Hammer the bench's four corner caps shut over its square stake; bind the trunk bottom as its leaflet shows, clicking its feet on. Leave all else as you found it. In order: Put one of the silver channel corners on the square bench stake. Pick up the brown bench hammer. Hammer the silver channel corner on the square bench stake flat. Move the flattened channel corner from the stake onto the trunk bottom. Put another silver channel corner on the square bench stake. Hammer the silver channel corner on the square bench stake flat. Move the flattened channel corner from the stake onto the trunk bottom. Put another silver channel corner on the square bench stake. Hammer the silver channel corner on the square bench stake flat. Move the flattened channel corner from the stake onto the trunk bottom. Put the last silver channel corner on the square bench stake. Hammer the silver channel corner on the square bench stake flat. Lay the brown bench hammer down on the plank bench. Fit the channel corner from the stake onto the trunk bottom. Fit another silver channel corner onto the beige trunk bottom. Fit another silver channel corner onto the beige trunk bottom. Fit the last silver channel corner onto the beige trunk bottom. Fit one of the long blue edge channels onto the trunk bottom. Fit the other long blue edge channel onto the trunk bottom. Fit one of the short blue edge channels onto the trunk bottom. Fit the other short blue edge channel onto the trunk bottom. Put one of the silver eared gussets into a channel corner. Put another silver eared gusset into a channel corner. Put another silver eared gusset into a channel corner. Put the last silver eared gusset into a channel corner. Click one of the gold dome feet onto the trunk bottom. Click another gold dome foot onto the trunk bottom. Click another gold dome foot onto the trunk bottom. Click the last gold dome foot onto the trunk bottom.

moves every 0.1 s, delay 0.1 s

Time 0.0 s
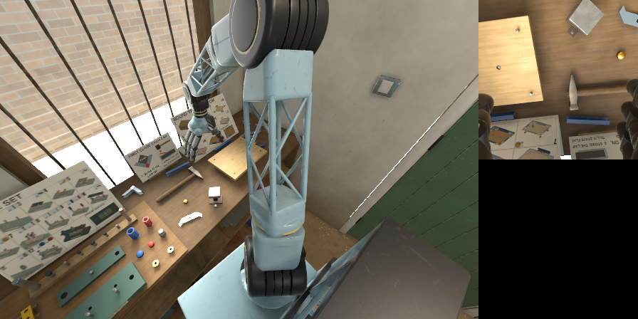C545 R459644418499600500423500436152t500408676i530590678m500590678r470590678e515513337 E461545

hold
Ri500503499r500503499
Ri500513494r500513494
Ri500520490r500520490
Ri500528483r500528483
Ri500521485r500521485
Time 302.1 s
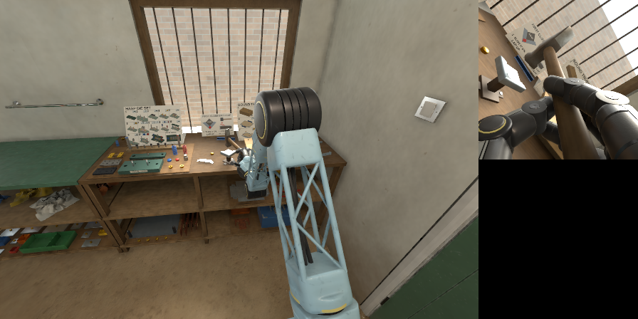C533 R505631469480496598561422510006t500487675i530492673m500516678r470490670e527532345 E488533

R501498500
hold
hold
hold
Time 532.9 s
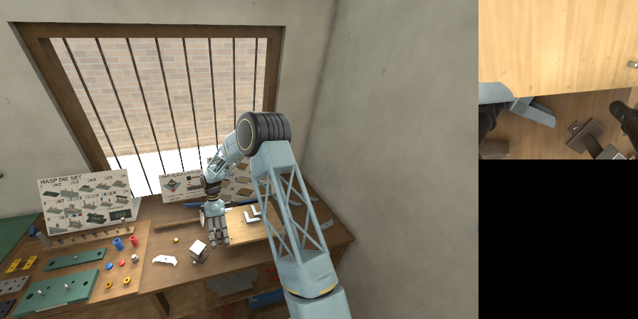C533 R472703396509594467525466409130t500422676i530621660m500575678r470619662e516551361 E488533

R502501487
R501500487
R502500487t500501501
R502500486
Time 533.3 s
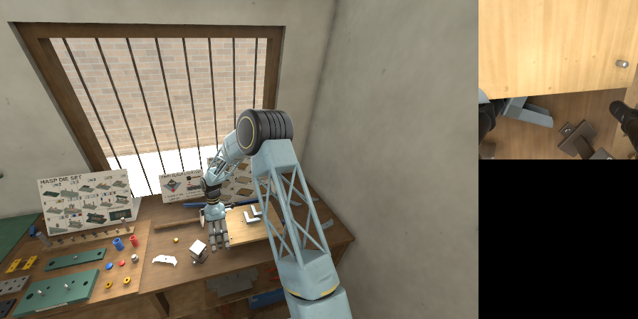C533 R473703391509594468525467409130t500422676i530621660m500575678r470619662e517548359 E488533

R502500486
R501500487
R501500487t500502500
R501501487
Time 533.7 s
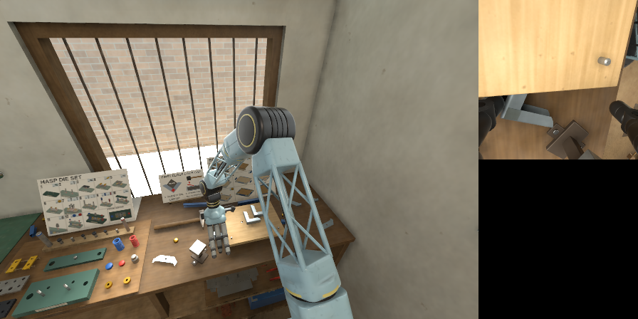C533 R474703385508594468525467409130t500422676i530621660m500575678r470619662e517546357 E488533

R502501487
R502500487
R502500487
R502500487
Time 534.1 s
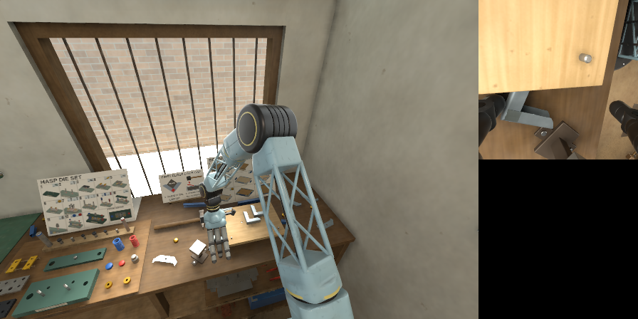C533 R474703380509594468525467409130t500422676i530621660m500575678r470619662e517544355 E488533

R502500487
R502500488
R500499495
R499496502
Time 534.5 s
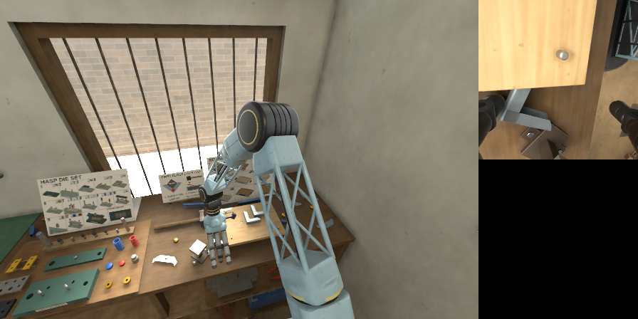C533 R475703376509594468525466409130t500422676i530621660m500575678r470619662e518543354 E488533

R499488504
R499481503500500500500i500503497m500499500e501489489
R499481502504501501500t500500501m500495500e501485484
R498488502508503502500t500499500m500492500e501483481
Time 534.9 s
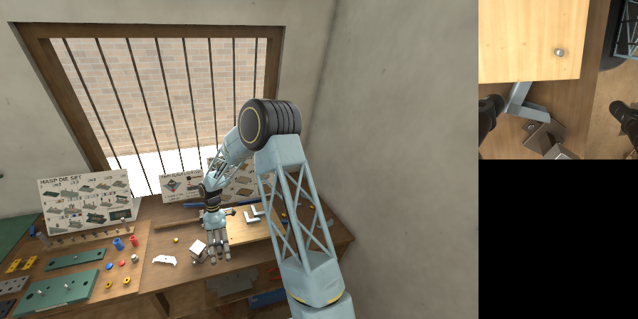C533 R474698377508594468525467409129t500423676i530621660m500574678r470619662e518541352 E488533

R498500503515505503500m500490500
R497507504521507504500m500489500
R497509503520506504500m500489500
R498506503516505503500t500505500m500496500
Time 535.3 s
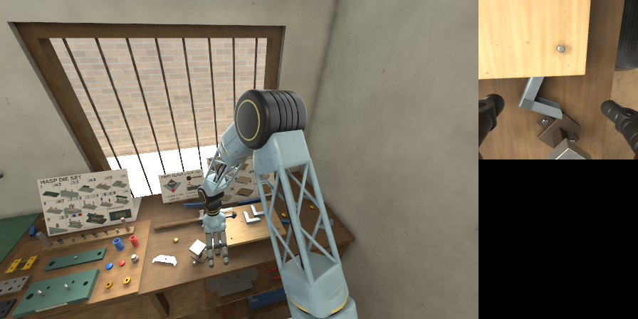C533 R473699379501600492518492402116t500422676i530620661m500561678r470619662e516532341 E488533

R500504502t500517502i500502499m500484500r500503497
R499501500504501500500t500505500i500504496m500498500r500506495
R500500500501500500500t500504500i500504496m500499500
Rt500503499
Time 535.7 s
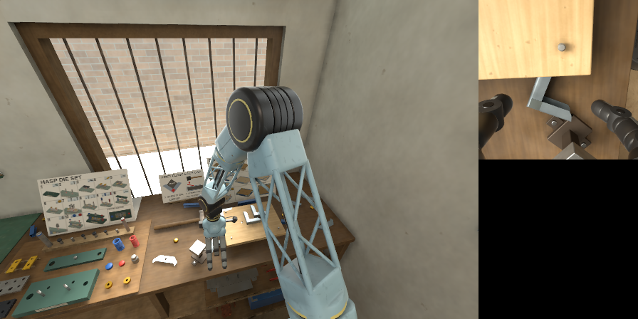C533 R473700380500600500515500401099t500431677i530622659m500553678r470620661e513531337 E488533

Rt500508499
hold
Rt500507500
Rt500506500
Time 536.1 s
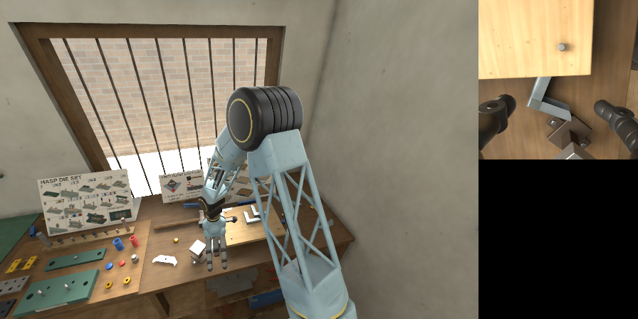C533 R473700380500600500516500401094t500437676i530624657m500555678r470625657e513531337 E488533

hold
R497497498496499499500t500502500m500495500
R493494496490498498500t500511500i500495504m500481498r500497502
R489492495484497498500t500501500i500501500m500501500r500500499
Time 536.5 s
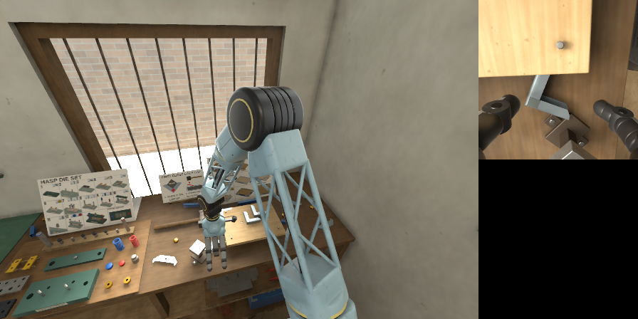C533 R472698379501600494517494402083t500443676i530624658m500549678r470624658e514532339 E488533

R488491493482496497500t500502500i500501499m500505500r500501499
R487495491484497497500t500497500m500511501
R485500488488498498500m500505500
R485506486491499499500m500502500
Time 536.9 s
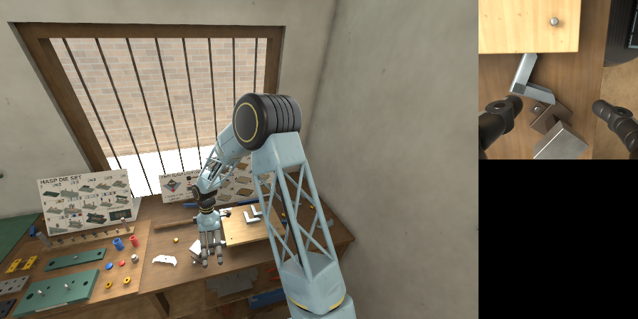C533 R466696374506596473520473406088t500444676i530624657m500554678r470625657e515537347 E488533

R486508486493500499500
R490509489495500499500
R495510493
R499511496e494506503
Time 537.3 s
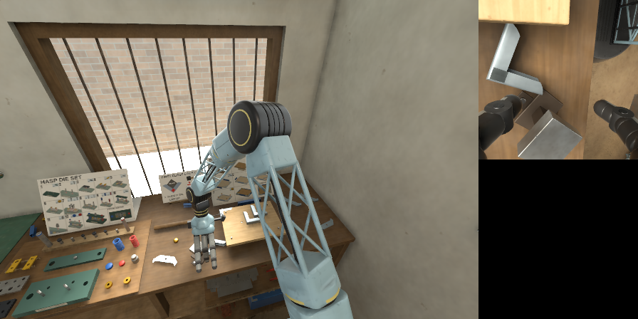C533 R462700370508594466520466408089t500443676i530624657m500555678r470625657e512542351 E488533

R501511497e495505503
R503509497e498503502
R507504497
R509500496
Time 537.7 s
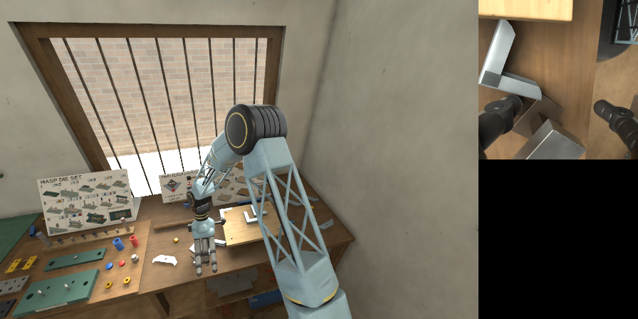C533 R464703368507594466520466408089t500443676i530624657m500555678r470625657e511543352 E488533

R509499496
R509500497
R509500497
R509500496
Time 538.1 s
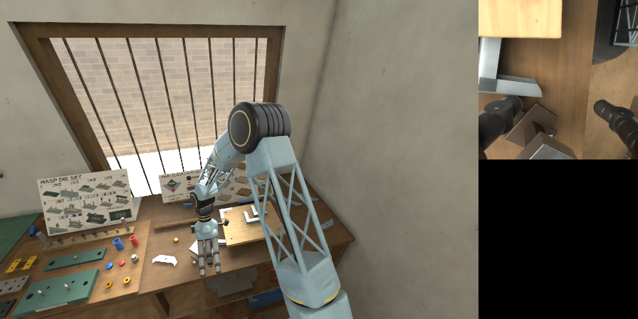C533 R467703367507594467520466408089t500443676i530624657m500555678r470625657e513542351 E488533

R509500496
R506499498
R501497500
R498492502502500500500
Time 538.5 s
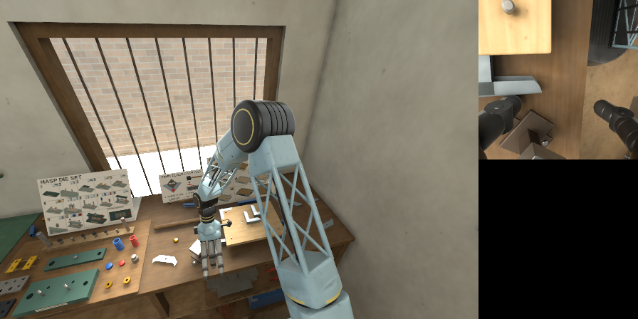C533 R470703366507594467520466408089t500443676i530624657m500555678r470625657e514541351 E488533

R498488504504500501500
R501487508508501502500
R504491513511502502500
R507496518514503502500
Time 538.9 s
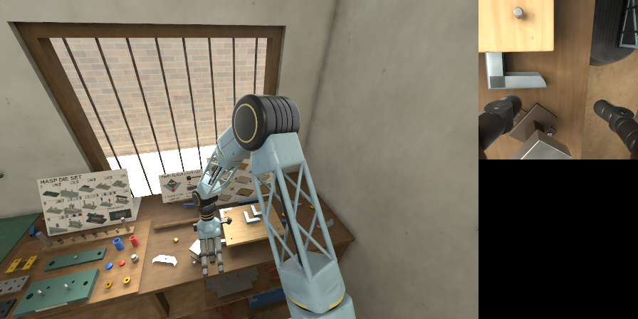C533 R470699370505597476519476405089t500443676i530624657m500555678r470625657e516535345 E488533

R508501521516504503500
R508503520516504503500
R507503517514504502500
R504501511509503501500
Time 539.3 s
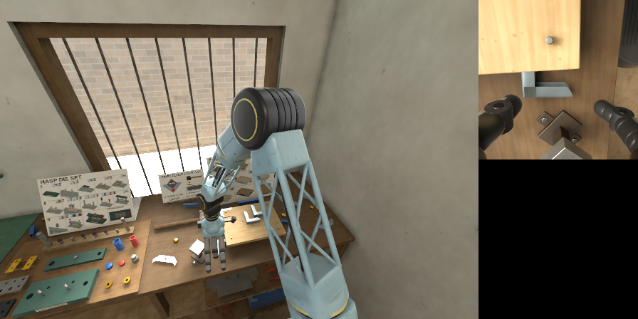C533 R472699377500600494515494401089t500443676i530624657m500555678r470625657e515532340 E488533

R502500505
hold
hold
R496509499500498500500
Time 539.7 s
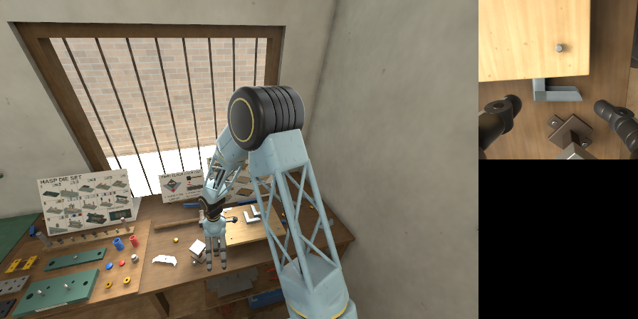C533 R473699380500600500513500401089t500443676i530624657m500555678r470625657e514530337 E488533

R493518499500496500500
R493521499500496500500
R495516499
R498512500501499500500
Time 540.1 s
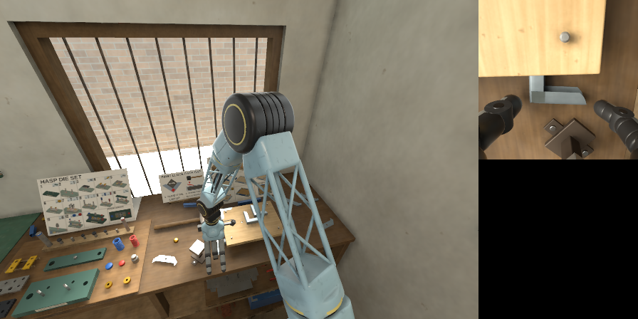C533 R470706379500600500517500402089t500443676i530624657m500555678r470625657e510535342 E488533

R499512500e489507504
R500508500e493504503
R500502500500500500500e497501501
Re499501500
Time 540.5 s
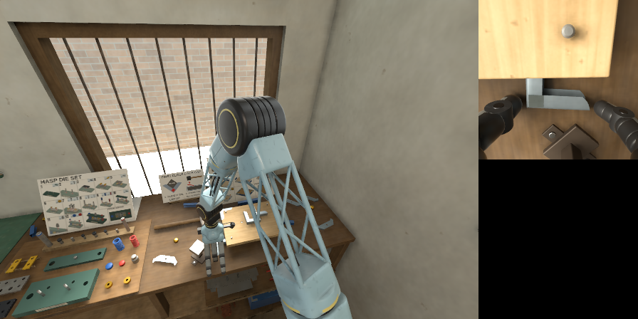C533 R470710379500600500518500402089t500443676i530624657m500555678r470625657e507537343 E488533

hold
hold
Rt500502500m500498500
Rt500505500m500495500
Rt500508500m500491500
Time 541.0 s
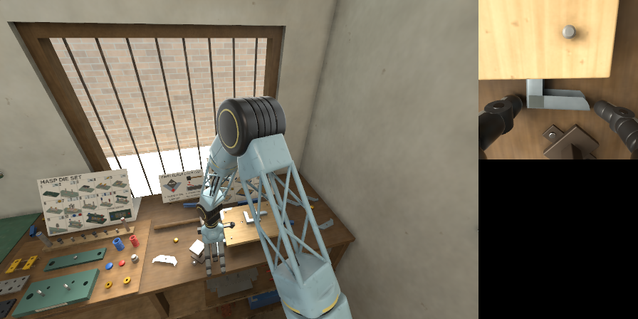C533 R470710379500600500518500402087t500444676i530624657m500555678r470625657e507537343 E488533

Rt500510500m500488500
Rt500503500i500499501m500495500r500499501
Rt500507499i500496504m500491499r500495504
R501500500t500508499i500493506m500488499r500493506
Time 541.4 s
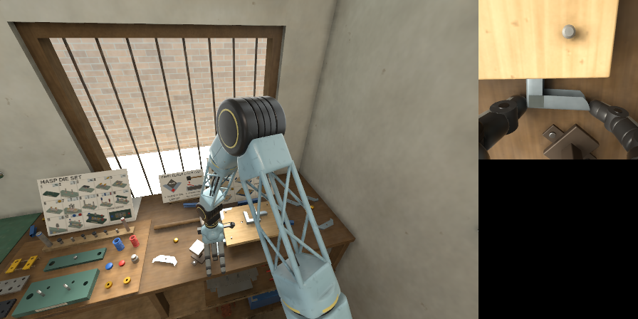C533 R470710379500600500518500402075t500450676i530624657m500548678r470624657e507537343 E488533

R501496500t500508499i500492506r500493506
R501492499t500509499i500492506m500487499r500492506
R501492495i500492506r500492506
R503494490i500492505r500492506
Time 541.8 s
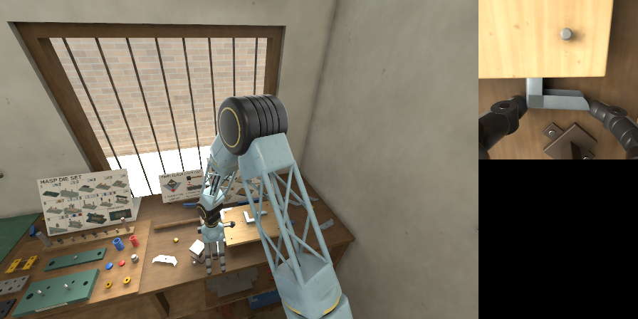C533 R471707379500600500518500402071t500451676i530614665m500546678r470614666e508535341 E488533

R505497483i500492505r500492505
R508498477i500492505r500492505
R509498474i500492505
R509498474i500492505r500494503
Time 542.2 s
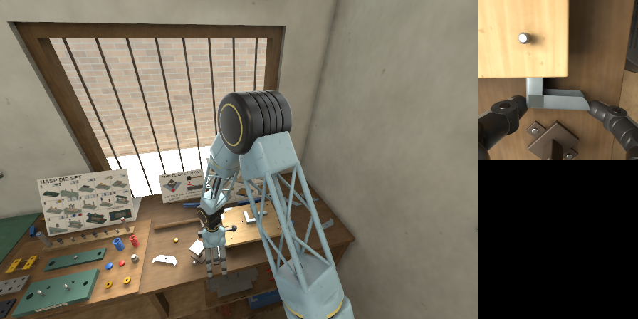C533 R473706370500600500518500402071t500451676i530604672m500546678r470605672e509532337 E488533

R508496474i500492504
R508494475
R508492475r500496502
R508489478i500498501r500496502e504487482
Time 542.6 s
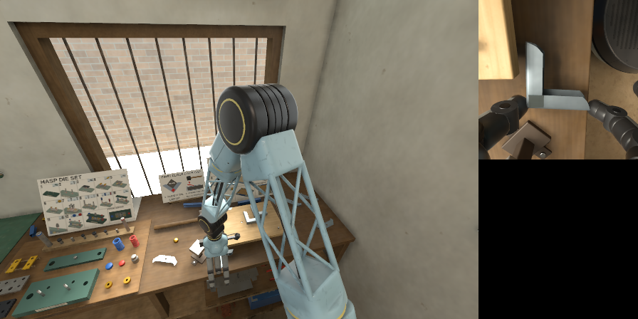C533 R477704360500600500518501402071t500452676i530596676m500546678r470600674e509528331 E488533

R506480485e511484479
R505472493e520482477
R505466499e525481475
R505465501r500498500e525482475
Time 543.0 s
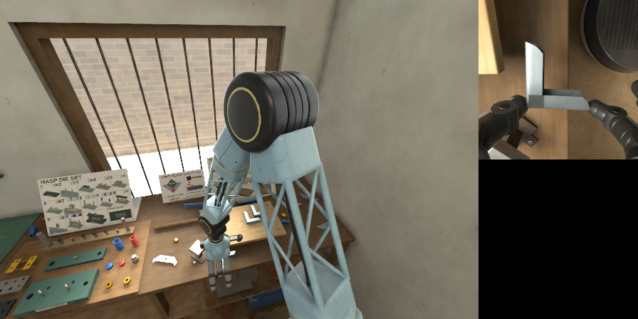C533 R479694356500600501518501402071t500452676i530595676m500546678r470596676e516520321 E488533

R504469501e521485477
R503476501e515490482
R501487501
R500495500
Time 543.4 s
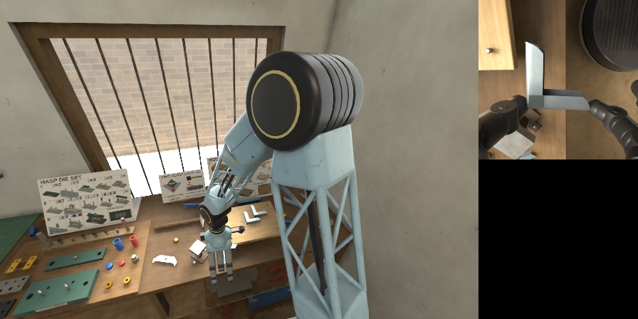C533 R481684356500600500518500402071t500452675i530595676m500546678r470594676e522516314 E488533

hold
hold
R502492504
R506485511499502500500
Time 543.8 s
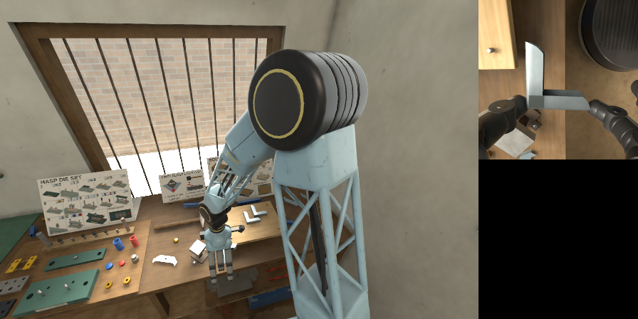C533 R481683356500600500518500402071t500452675i530595676m500546678r470595676e524515313 E488533

R514485524499505499500
R520493537499507498500
R525499546498508498500
R527502549498509498500
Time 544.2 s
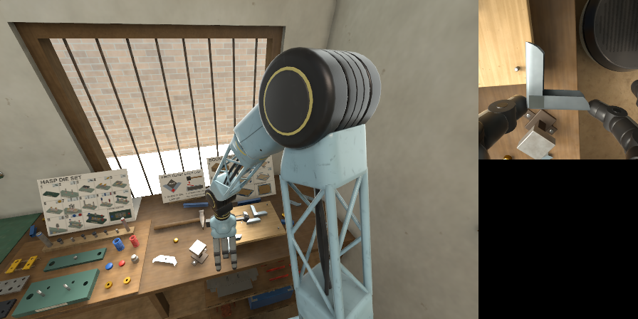C533 R487679367502600499511498401071t500452675i530595676m500546678r470595676e527515314 E488533

R526505544499509498500
R521510536500507498500
R511516521500504499500
R505518508
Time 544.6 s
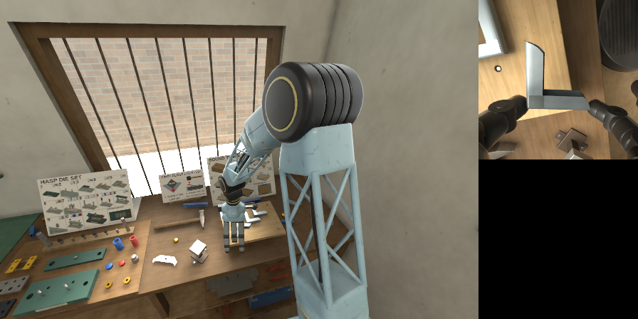C533 R496683385503600496499496400071t500452676i530595676m500546678r470595676e529521328 E488533

R500512501501501500500
R499504499
hold
R500500500
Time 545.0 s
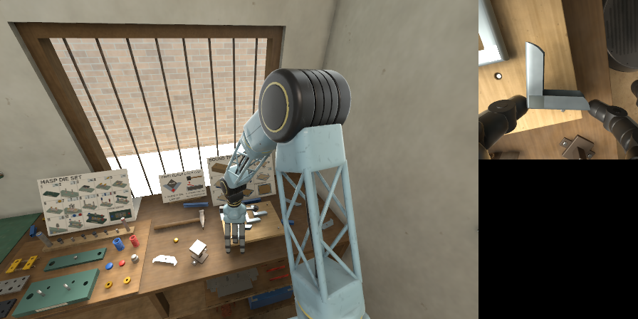C533 R496686385503600496499496400071t500452676i530595676m500546678r470595676e528523330 E488533

hold
hold
R500508500e494503504
R501516500
R500518500
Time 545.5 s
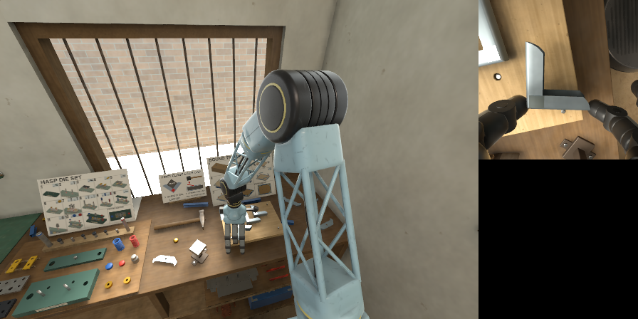C533 R496689385503600496499496400071t500452675i530595676m500546678r470595676e526524332 E488533

R500513500
R500506500
hold
hold
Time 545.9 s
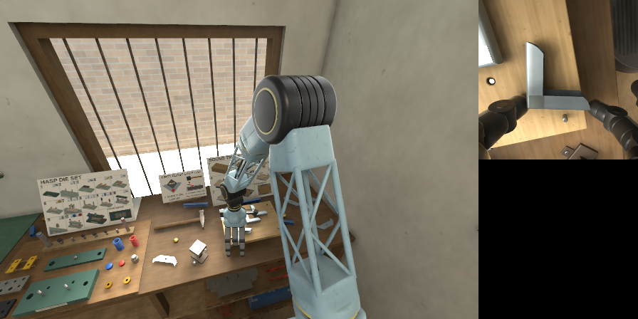C533 R496692386503600497498497400071t500452675i530595676m500546678r470595676e525525334 E488533

Rt500506500m500489499
Rt500505500m500493499
Rt500501500m500497500
Rt500499500m500501500
hold
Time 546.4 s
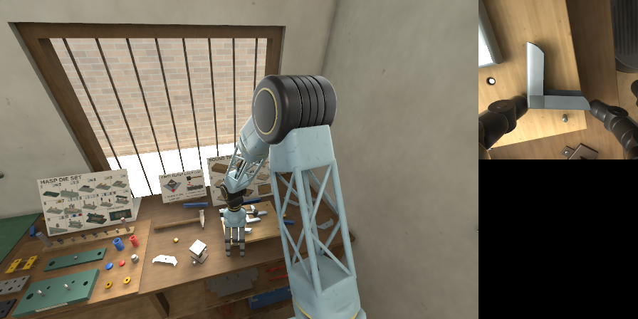C533 R496692386503600497499497400073t500452675i530595676m500548678r470595676e525525334 E488533

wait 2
Rt500495501i500502499m500502500r500502499
Rt500487502i500508496m500507500r500509496
Rt500477501i500517491m500515499r500516492
Rt500471500i500519489m500515500r500517490
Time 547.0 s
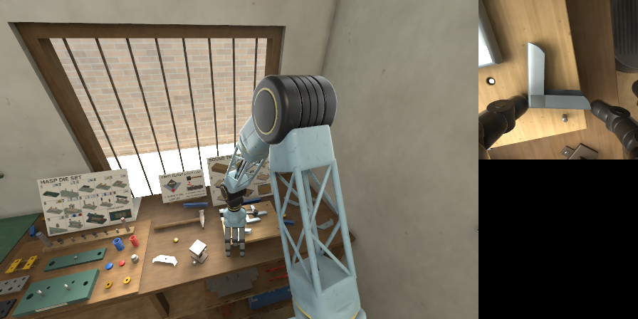C533 R496692386503600497499497400078t500450676i530597675m500551678r470597675e525525334 E488533

Rt500468497i500516489r500516489
Rt500474495i500511491m500504500r500514490
Rt500485497i500509492r500510493
Rt500498500r500506495
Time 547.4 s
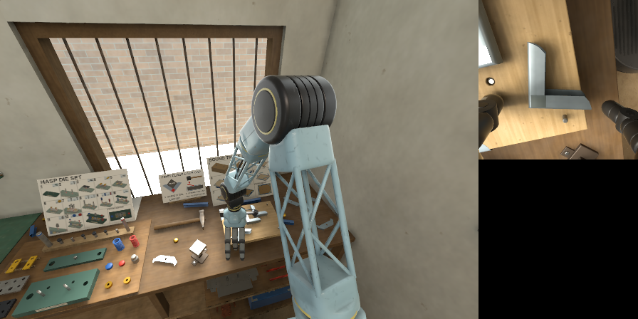C533 R496693385503600497499497400129t500414674i530619662m500565678r470621660e525526334 E488533

Rt500510502i500504497
Rt500513502r500502498
Rt500511501r500504496
Rt500507501r500504496
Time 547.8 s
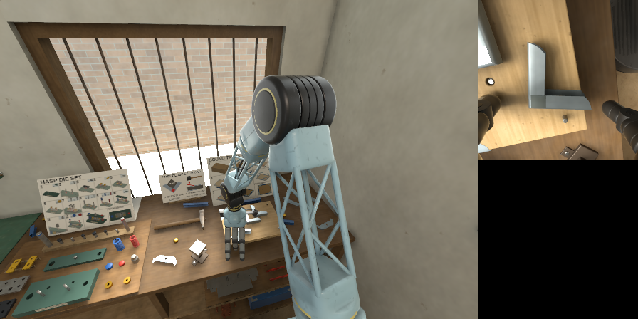C533 R496692386503600497499497400122t500420675i530625657m500565678r470622660e525526334 E488533

Rt500506501
Rr500504496
Rt500505500r500503497
Rt500504500
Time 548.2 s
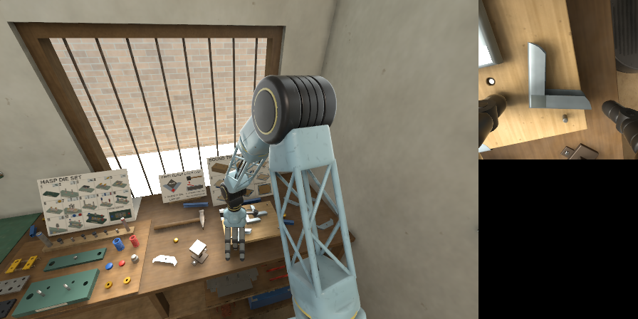C533 R496692386503600497499497400118t500424676i530624657m500565678r470622660e525525334 E488533

R500500499
R500491499
R500481500t500504500m500499500
R501475501500502500500t500506500m500495500
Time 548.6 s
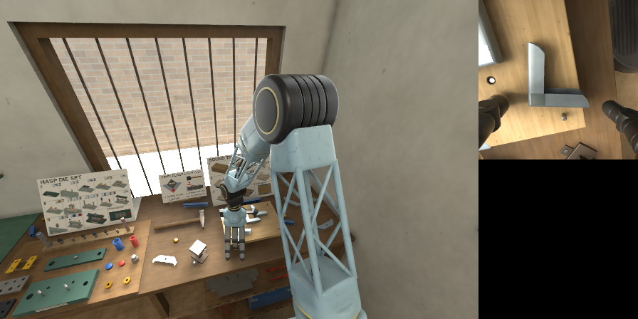C533 R496689385503600497499497400114t500428676i530624657m500565678r470621660e526524331 E488533

R501477501500506500500t500508500m500492500
R503484502500515500500t500510500m500495500
R505491503500524500500t500510500m500495500
R507497504501531500500t500498500
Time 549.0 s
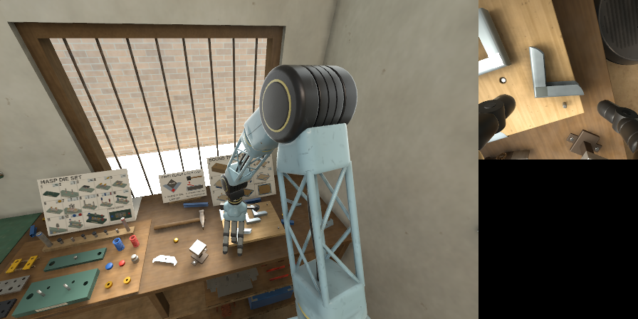C533 R498682386502600496479497402097t500438676i530624657m500559678r470621660e528521326 E488533

R507498505501534500500t500500501i500498502m500491500r500501499
R507499504501535501500t500498500i500500499m500498500r500504497
R507499504501535500500t500504500e492499495
R507500504501535500500t500506500e490500495
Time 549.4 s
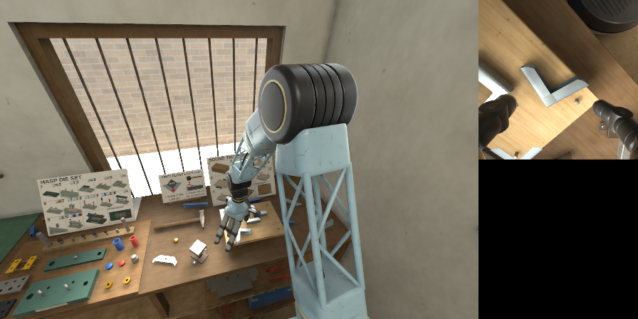C533 R500681388500600497439498421094t500437676i530622659m500554678r470622660e527520325 E488533

R506500504501534500500t500503500i500503497m500497500r500501499
R508500504501534499500m500501500r500501499
R508500504502534499500m500501500
R506501504502532499500t500502500i500503497
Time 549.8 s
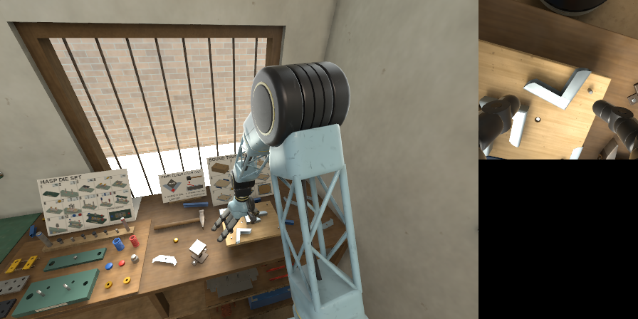C533 R503681389499600498409499460090t500440676i530620661m500554678r470624657e523520323 E488533

R507501504501530499500
R506503503500523499500i500503497
R503505501500515500500i500506495
R502504501501507500500
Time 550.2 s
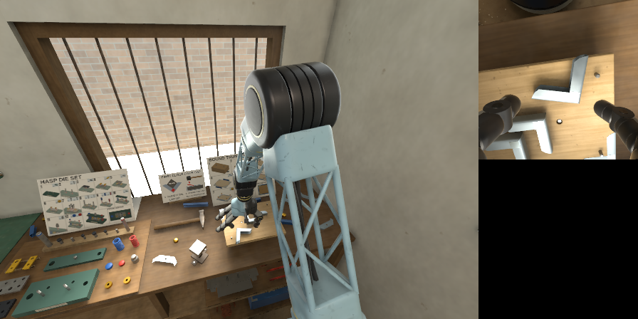C533 R505682391500600500400500499090t500442676i530619662m500555678r470625657e520521323 E488533

Ri500505496
R500500500500500500500i500503497
hold
hold
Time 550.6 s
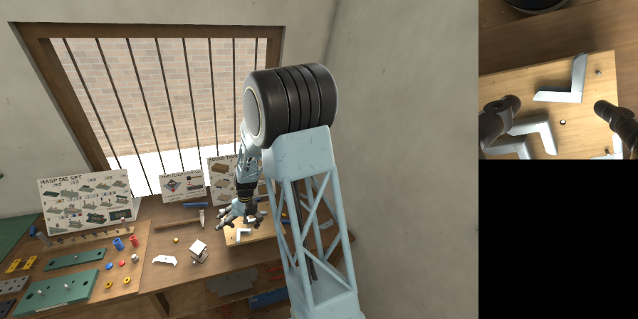C533 R506683391500600500400500501090t500442676i530624658m500555678r470625657e519521323 E488533

R500507503
R500516507
R500519508
R500516505
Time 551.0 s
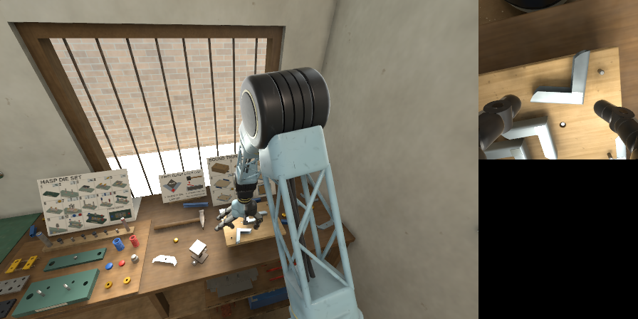C533 R506688393500600500400500501090t500442676i530625657m500555678r470625657e518524328 E488533

R500513502
R500512501
R500507500
Rm500499500
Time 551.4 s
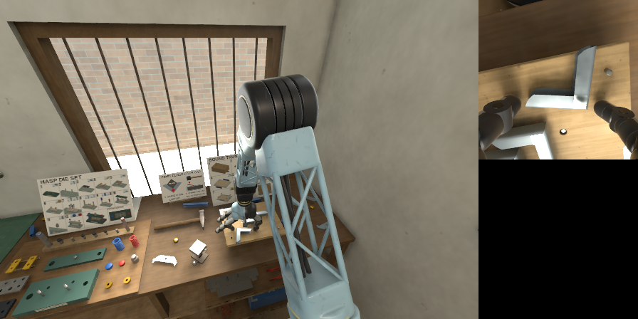C533 R505692394500600500400500501090t500442676i530625657m500555678r470625657e517526332 E488533

Rt500504500m500495500
Rt500507500m500491500
Rt500510500m500489500
Rt500510500m500495500
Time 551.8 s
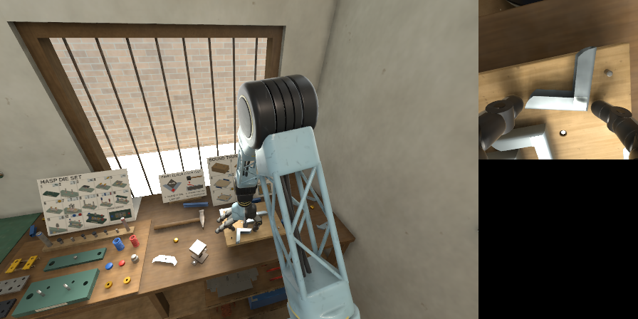C533 R505692394500600500400500501077t500448676i530625657m500548678r470625657e517526332 E488533

Rt500504500m500495500
Rt500500499
Rt500502499i500496503m500491499r500496503
Rt500506499i500493506m500487498r500493506
